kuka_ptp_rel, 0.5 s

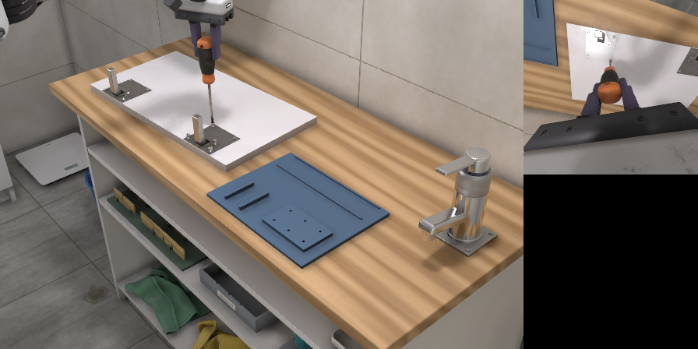R joints -59 108 98 60 71 93 -45, 805 312 199, 0 0 -100, -71 71 0, 31. Torso joints 609. Camera 481 -944 778, 27 78 -57, 94 -35 -4

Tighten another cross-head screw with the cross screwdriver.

PTP_REL {A1 -0.57, A2 -2.28, A3 -4.33, A4 1.27, A5 3.97, A6 1.91, A7 62.16}
GRIP(21.7)
